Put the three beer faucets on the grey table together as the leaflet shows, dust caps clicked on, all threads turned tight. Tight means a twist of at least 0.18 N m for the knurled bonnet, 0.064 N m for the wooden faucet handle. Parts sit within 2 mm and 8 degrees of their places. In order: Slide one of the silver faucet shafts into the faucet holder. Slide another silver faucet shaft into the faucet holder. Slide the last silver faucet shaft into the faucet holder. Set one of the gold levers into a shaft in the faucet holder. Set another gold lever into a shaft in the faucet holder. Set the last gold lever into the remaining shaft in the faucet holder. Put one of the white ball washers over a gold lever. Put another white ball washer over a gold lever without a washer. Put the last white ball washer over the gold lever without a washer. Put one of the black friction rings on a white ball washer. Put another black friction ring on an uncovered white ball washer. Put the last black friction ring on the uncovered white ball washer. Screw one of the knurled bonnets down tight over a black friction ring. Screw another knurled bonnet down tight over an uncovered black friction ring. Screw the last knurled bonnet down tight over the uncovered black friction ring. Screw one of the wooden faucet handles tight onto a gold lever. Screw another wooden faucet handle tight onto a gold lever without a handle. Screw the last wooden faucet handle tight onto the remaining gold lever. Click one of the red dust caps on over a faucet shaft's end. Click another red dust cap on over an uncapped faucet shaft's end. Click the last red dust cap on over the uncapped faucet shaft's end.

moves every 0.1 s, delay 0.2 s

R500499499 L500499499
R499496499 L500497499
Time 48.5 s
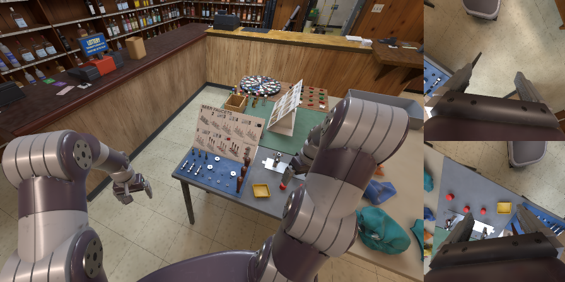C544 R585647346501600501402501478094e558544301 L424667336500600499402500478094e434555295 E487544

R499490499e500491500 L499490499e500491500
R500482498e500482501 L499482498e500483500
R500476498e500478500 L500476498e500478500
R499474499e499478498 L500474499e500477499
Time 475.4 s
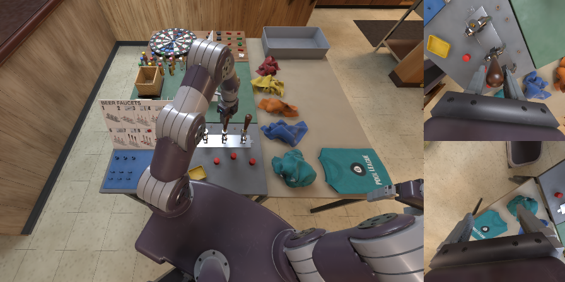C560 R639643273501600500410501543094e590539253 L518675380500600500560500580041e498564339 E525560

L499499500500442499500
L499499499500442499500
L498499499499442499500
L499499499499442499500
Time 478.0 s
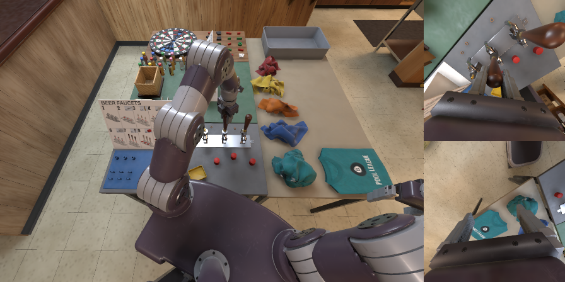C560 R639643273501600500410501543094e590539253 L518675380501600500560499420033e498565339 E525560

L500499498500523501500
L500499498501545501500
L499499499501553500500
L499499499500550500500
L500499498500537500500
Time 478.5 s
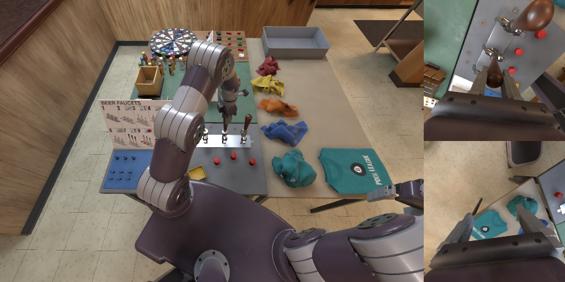C560 R639643273501600500410501543094e590539253 L518675380500600500521500402033e498565338 E525560

L500499498501525500500
L499499498500519500500
L500499499500517500500
L500499498500517500500
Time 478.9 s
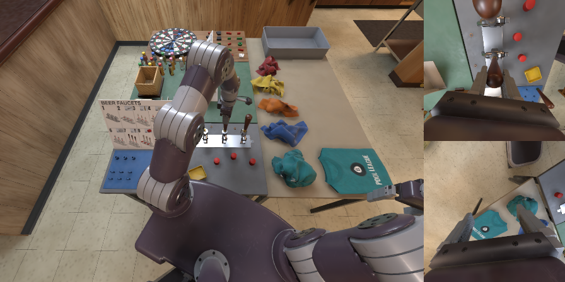C560 R639643273501600500410501543094e590539253 L518675380500600500470500404033e498565338 E525560

L500499498501520500500
L500499498500532500500
L500499499500545500500
L499499498500551500500
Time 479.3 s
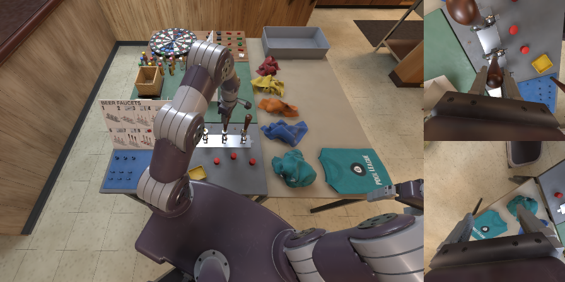C560 R639643273501600500410501543094e590539253 L518675380500600500442500418033e498565338 E525560

L500499498501552500500
L500499498501552500500
L500499498500552500500
L499499498500553500500
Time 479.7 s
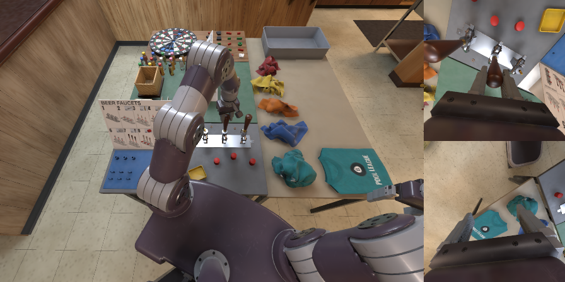C560 R639643273501600500410501543094e590539253 L518675380500600500402500481033e498565338 E525560

L499499498500553501500
L500499498500552501500
L499499498500552501500
L499499498501552500500
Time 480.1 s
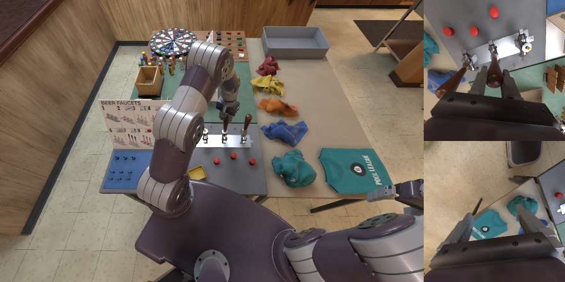C560 R639643273501600500410501543094e590539253 L518675380500600500418500558033e498565338 E525560

L499499498501552500500
L499499498501553501500
L499499499501551501500
L499499499501543501500
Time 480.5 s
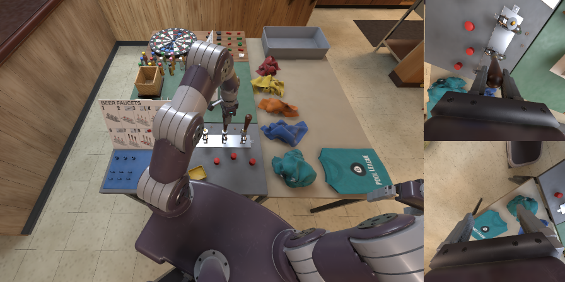C560 R639643273501600500410501543094e590539253 L518675380501600499484501599033e498565338 E525560

L500499499501534500500
L500499498501531500500
L499499499501529500500
L499499499500529500500
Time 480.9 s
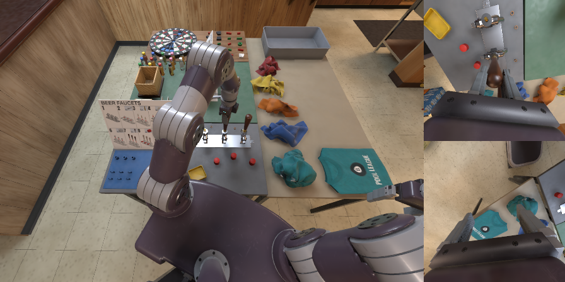C560 R639643273501600500410501543094e590539253 L518675380500600499544501590033e498565338 E525560

L500499498500529500500
L500499498500530500500
L499499498500529500500
L499499499500493500500
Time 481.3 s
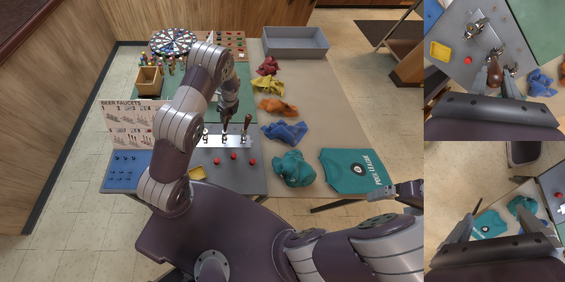C560 R639643273501600500410501543094e590539253 L518675380500600500579501562033e498565338 E525560

hold
hold
hold
hold
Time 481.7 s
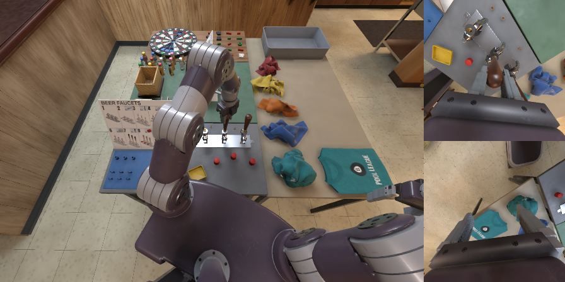C560 R639643273501600500410501543094e590539253 L518675380499600499579501562033e498566339 E525560

L499499499500508500500
L499499499500515500500
L499499499500518500500
L499499499500517500500
L499499499500511500500
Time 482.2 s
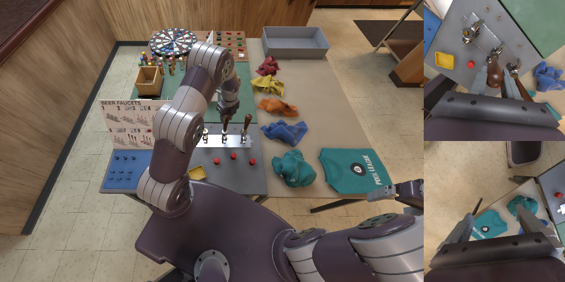C560 R639643273501600500410501543094e590539253 L518675380499600499587501550033e498566339 E525560

hold
hold
L499499499501501500517
hold
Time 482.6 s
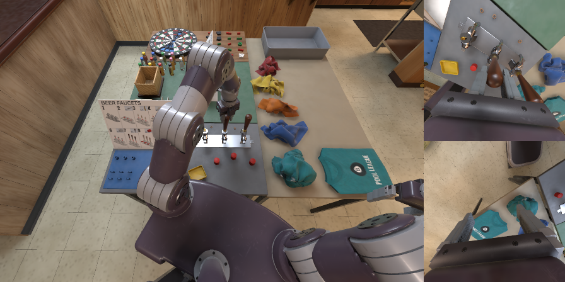C560 R639643273501600500410501543094e590539253 L518675380499600499592501538033e498566339 E525560

hold
hold
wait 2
L499487500500492499500
L498475498500483499510
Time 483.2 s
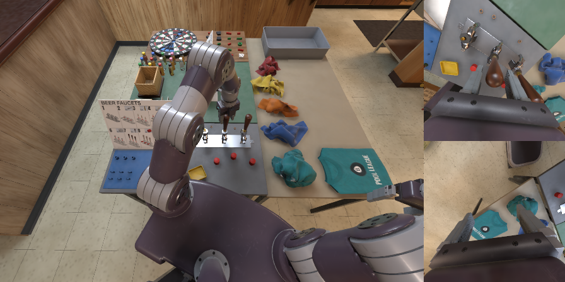C560 R639643273501600500410501543094e590539253 L518675380499600500593501538050e498565338 E525560

L491470492499475500500
L482472483499469500500
L471484472500466500500
L461498462499464500500
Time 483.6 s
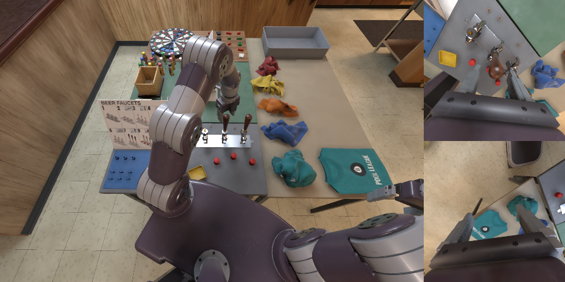C560 R639643273501600500410501543094e590539253 L516667379500600500582500558060e496559335 E525560

L457509458499461500500
L456515457499458500500
L457519458499459500500
L458521459499460500500
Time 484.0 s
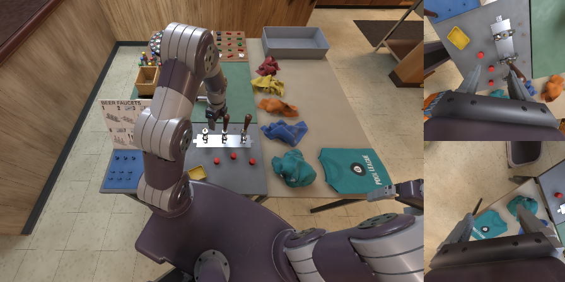C560 R639643273501600500410501543094e590539254 L502665364500600500539500592060e487550327 E525560

L458521459499461500500
L458521459499461500500
L461519462499464501500
Re500499500 L465517465499468501500e477513493
